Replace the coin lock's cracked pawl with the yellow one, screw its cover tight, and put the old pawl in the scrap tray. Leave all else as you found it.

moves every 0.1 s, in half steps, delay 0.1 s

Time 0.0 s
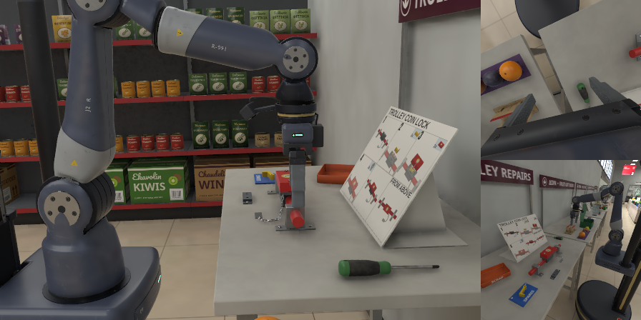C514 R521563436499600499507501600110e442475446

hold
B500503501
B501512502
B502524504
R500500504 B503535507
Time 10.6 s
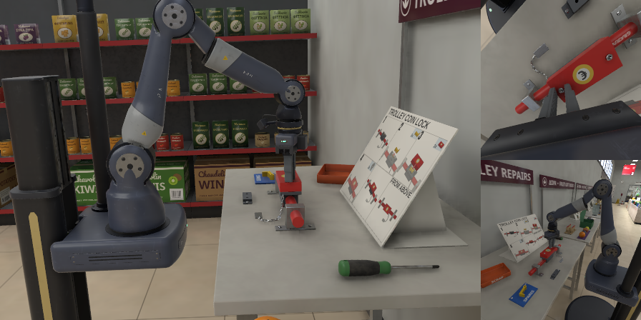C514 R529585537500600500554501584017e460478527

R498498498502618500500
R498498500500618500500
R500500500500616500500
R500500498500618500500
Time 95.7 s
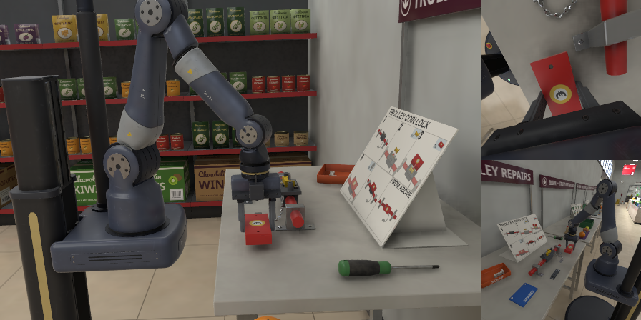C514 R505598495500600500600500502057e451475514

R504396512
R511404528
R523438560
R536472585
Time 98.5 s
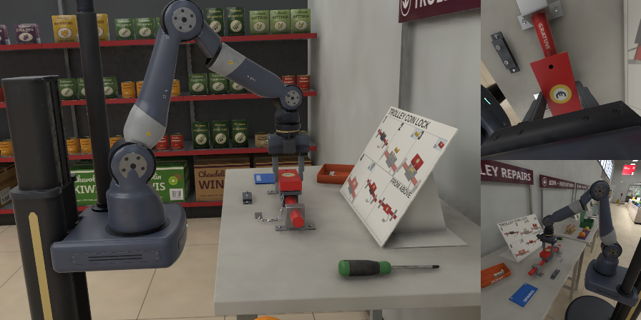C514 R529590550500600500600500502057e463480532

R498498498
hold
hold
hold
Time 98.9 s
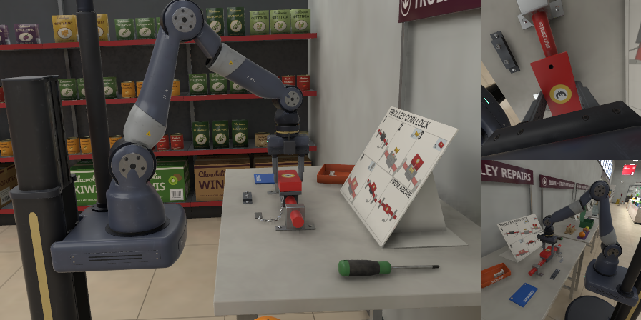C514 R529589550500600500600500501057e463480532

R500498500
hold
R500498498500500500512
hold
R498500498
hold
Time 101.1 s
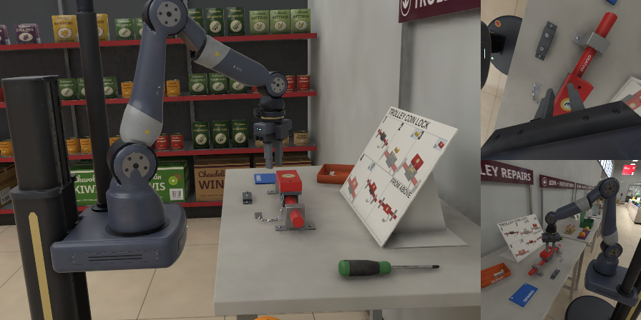C514 R518581562501600500558500582020e451476533

R455498541500396500500
R455500543500396500500
R455500543500394502500
R455504541500398502500
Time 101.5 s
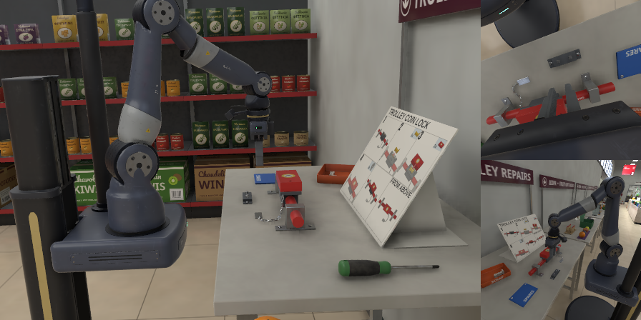C514 R508581572501600500481501598019e447475535

R461526535502412500500
R469550529502428500500
R484570514500458500500
R496578504500486500500
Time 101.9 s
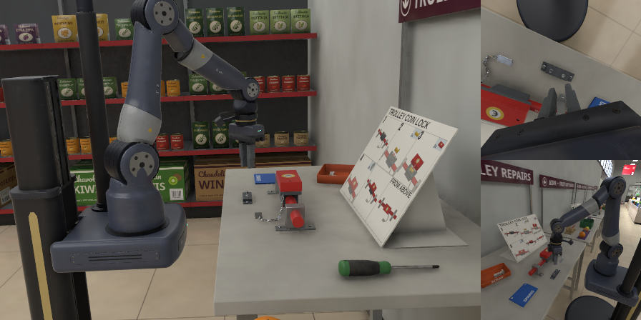C514 R500588579500600500428500569019e449476540

R498568500
R498546498
R500524498
hold
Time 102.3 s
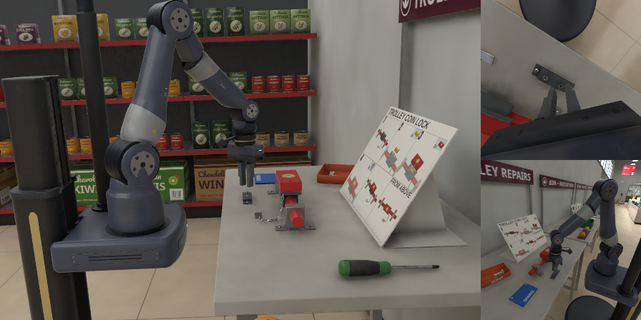C514 R500602579500600500426500567019e456479545

R500500498
hold
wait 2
R498504498
R498510498
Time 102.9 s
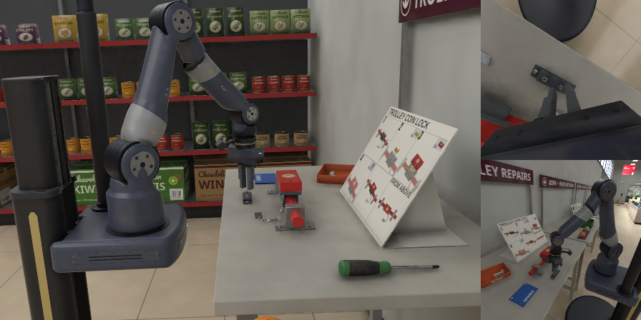C514 R500602579500600500426500567019e456479545

R500514498
R500512498
hold
hold
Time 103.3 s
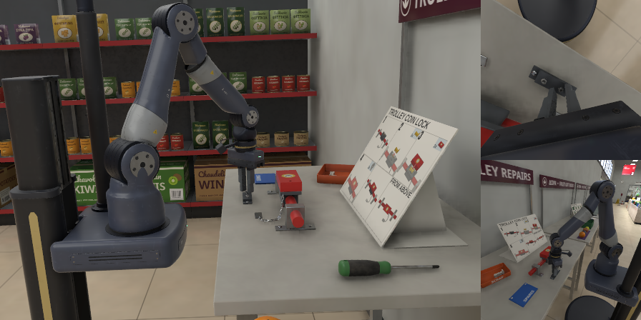C514 R500605579500600500426500567019e458480546

R500500498
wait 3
R498498498500500500480
hold
hold
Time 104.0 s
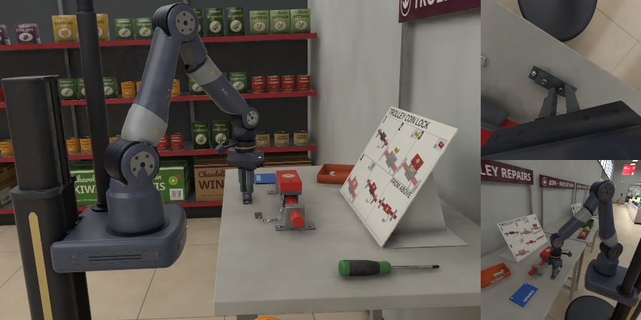C514 R500605579500600500426500567010e458480546

R500500498
hold
hold
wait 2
R500480498
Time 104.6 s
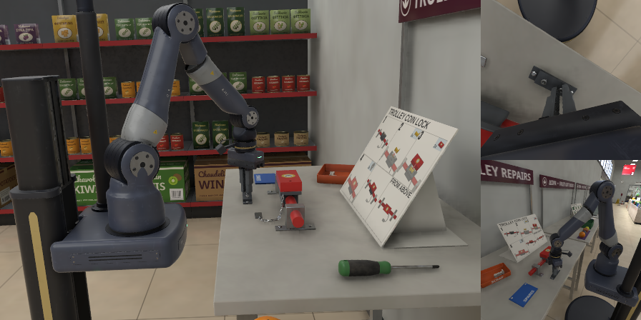C514 R500605579500600500426500567009e458480546

R500456498
R498428498
R500410498500496500500
R506406494500482500500
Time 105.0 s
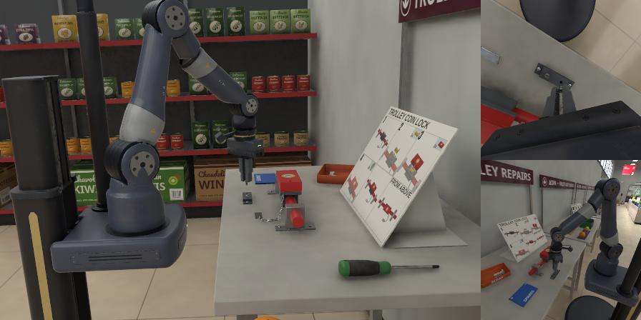C514 R500591579500600500425500567009e449476539

R514416490500464500500
R526444483500436500500
R536476479500414500500
R542494477498406500500
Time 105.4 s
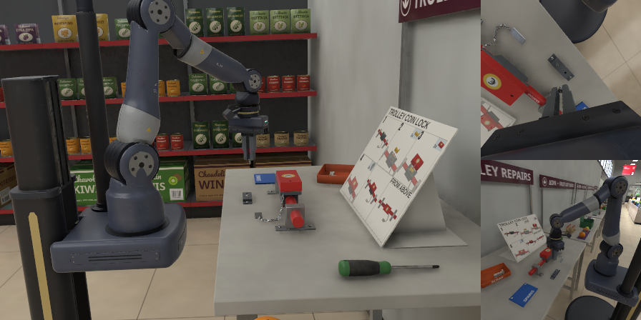C514 R505578576500600501404500527009e446475535

R542498477498402498500
R540500477500404498500
R539500475500402498500
R539500475500402498500
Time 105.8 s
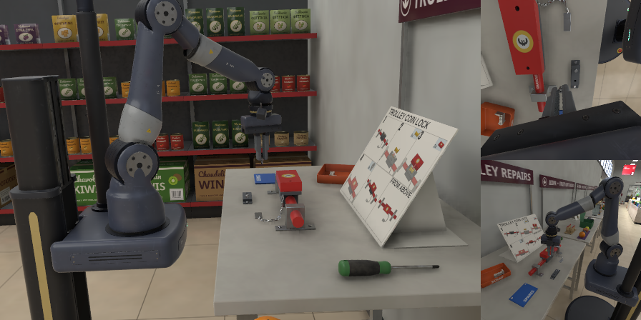C514 R514578571500600500411500455009e450476535

R540498477500402500500
R540498477500402500500
R540500477500404498500
R538500477500406498500
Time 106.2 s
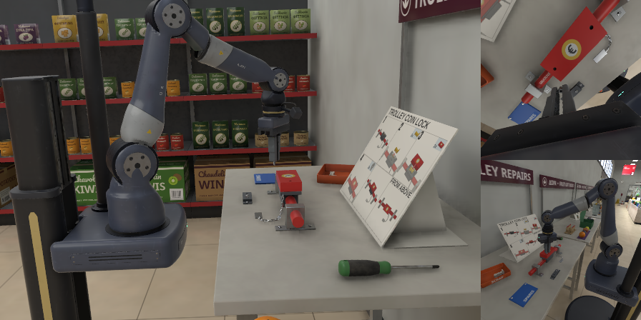C514 R523578566500600500465500406009e456477535

R536500479500412498500
R526506485500438498500
R512514492500468498500
R504510496500486500500
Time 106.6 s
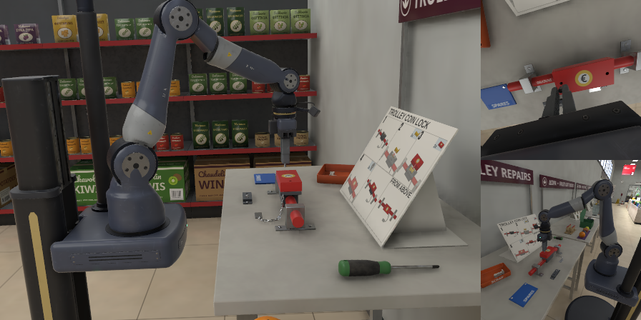C514 R529580563500600500512500401009e460479536

R500502498
R498500498
hold
hold
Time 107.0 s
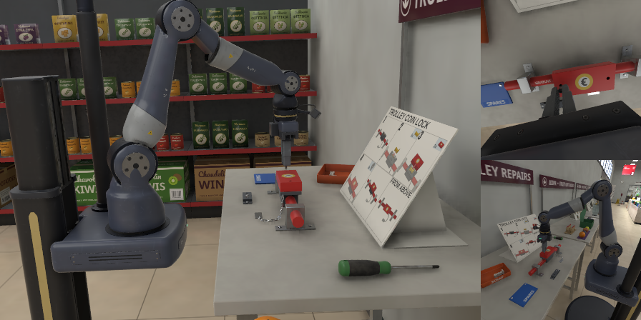C514 R529580563500600500513500401009e461479536

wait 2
R500500498
R500506498
R500510498
R500510498
R500510498
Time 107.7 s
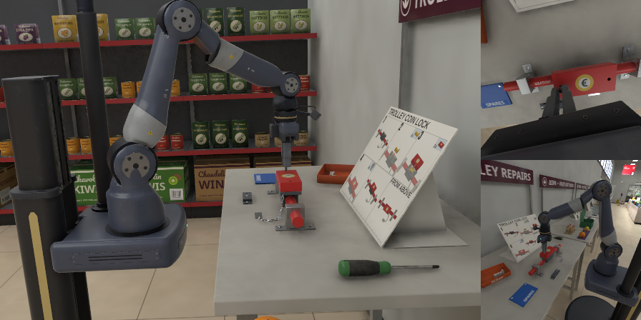C514 R529582563500600500513500401009e462479536

R498510498
R498510500
R500510500
R500508500
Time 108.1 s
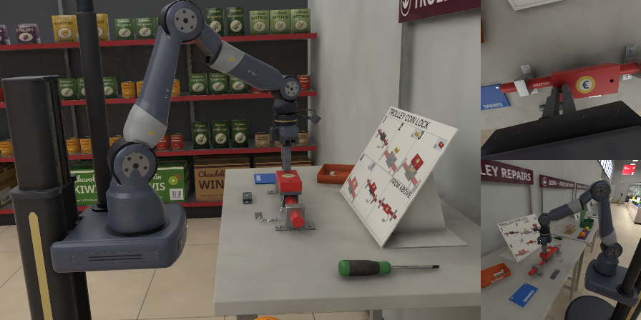C514 R529584563500600500513500401009e462480536

R500500500
hold
hold
hold
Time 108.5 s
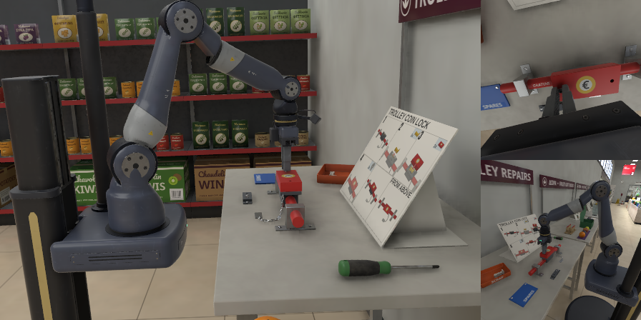C514 R529584563500600500513500401009e462480536

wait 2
R500500500500548500500
R500500498500596500500
R500500498502614500500
R500500498502618500500
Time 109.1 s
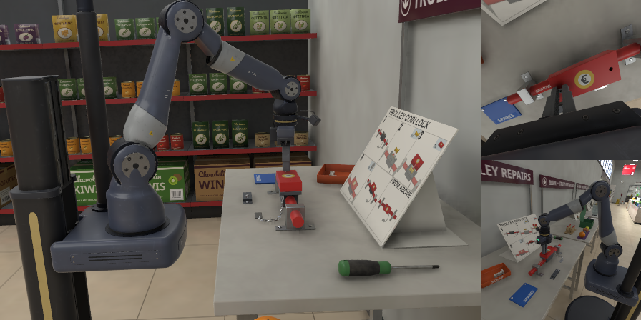C514 R529584562500600500457500410009e462480536

R500500498500618500500
R500500498500618500500
R500500500500618500500
R500500500500618500500
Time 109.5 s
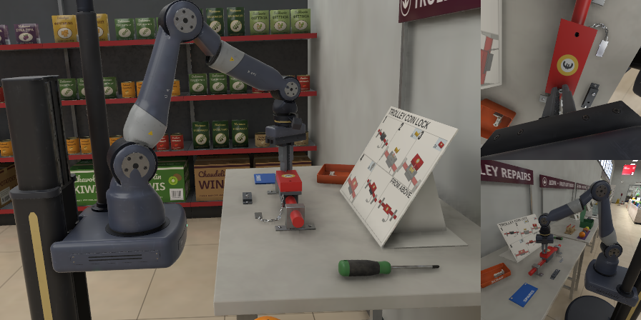C514 R529584562500600500406500466009e462480536

R500500500500618500500
R500500500502620500500
R500500500502620500500
R500500500502616502500
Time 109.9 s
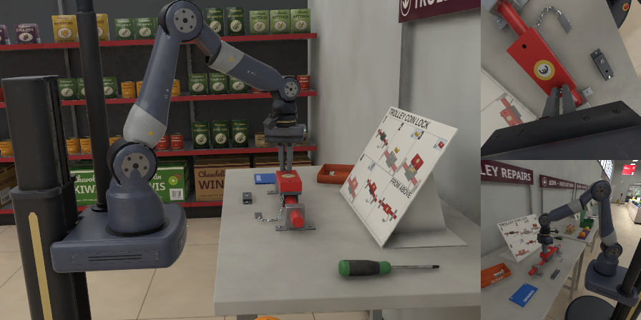C514 R529584562500600500415500553009e462480536

R500500500500616502500
R500500500500618500500
R500500500500620500500
R500500500502616500500
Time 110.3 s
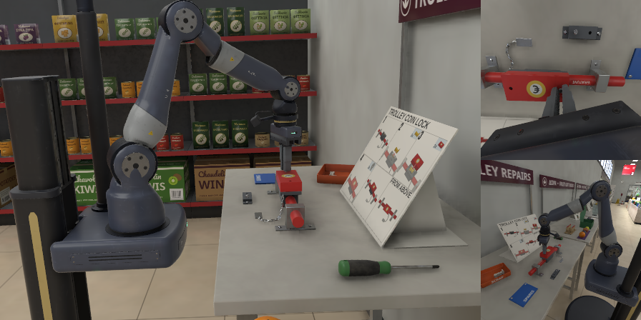C514 R529584563500600500488500599009e462480536

R500500500502618500500
R500500500500618500500
R500500500500616500500
R500500500500616500500
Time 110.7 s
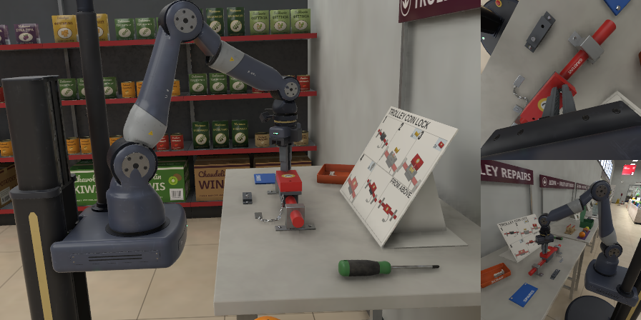C514 R529584563500600500570501571009e462480536

R500500500502618500500
R500500500502618500500
R500500500500618500500
R500500500500610500500
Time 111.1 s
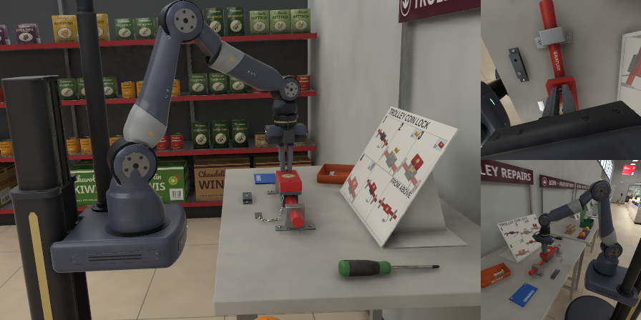C514 R529584563500600500600500490009e462480536

R500500500500568500500
hold
hold
R500500500502500500500
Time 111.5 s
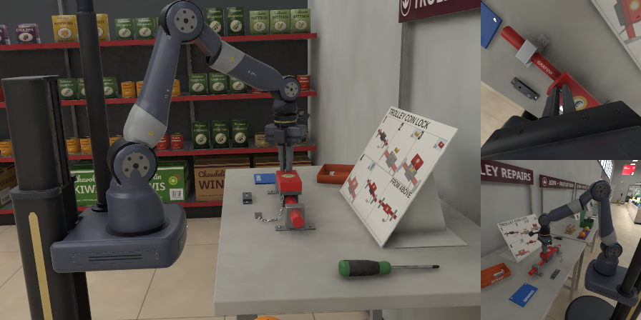C514 R529584563500600499587500451009e462480536

hold
hold
R500500500500500500510
hold
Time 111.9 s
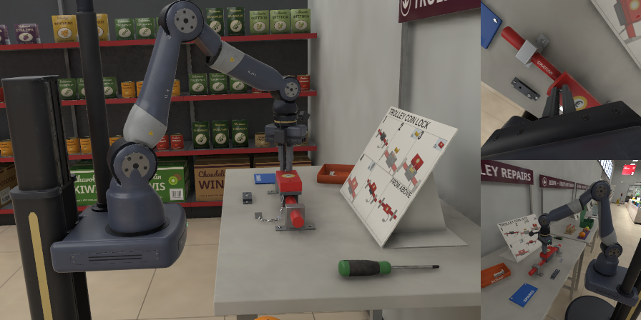C514 R529584563500600500587500451009e462480536

hold
hold
R498496498500498500500
R496484498500494500500
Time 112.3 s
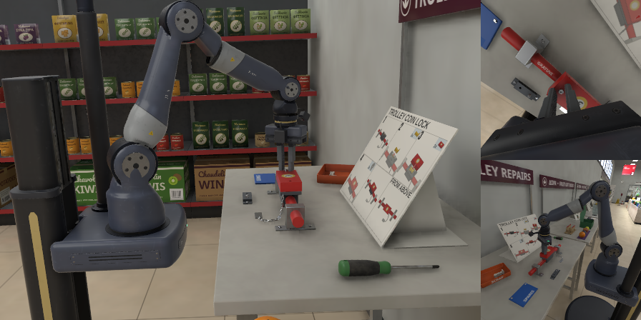C514 R529584563500600500587500451019e462480537

R492474500500484500500
R480480502502452500500
R466492507500420500500
R460498509500404498500
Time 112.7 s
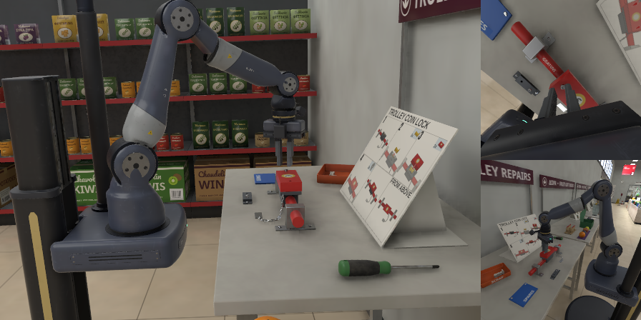C514 R526581564500600500597500475019e458478535

R458500509500400498500
R460500507500402500500
R458500507500400500500
R460500507500404500500
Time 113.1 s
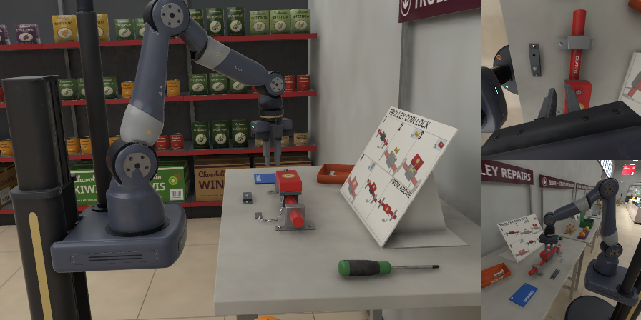C514 R518581566500600500588500548019e452476534

R458498509500402500500
R460498509500402500500
R460500509500400500500
R460502507500400500500
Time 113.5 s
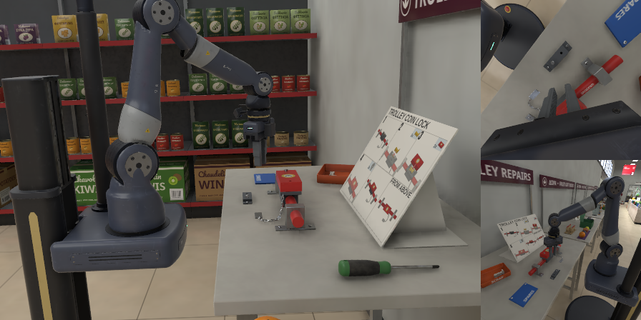C514 R509581568501600500531500595019e446474533

R462508507500406500500
R466530507500420500500
R476556505500442500500
R488572500500468500500
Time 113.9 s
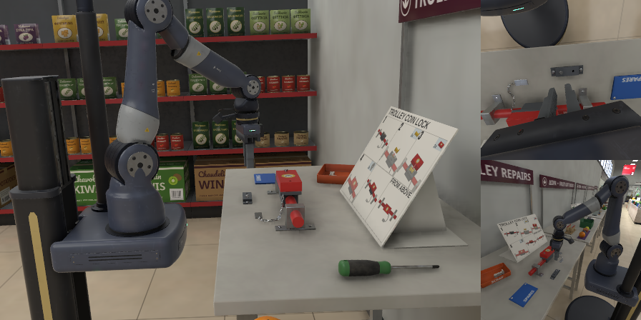C514 R501586570501600500467500594019e446474534

R496574500
R500560500
R500542498
R500522498
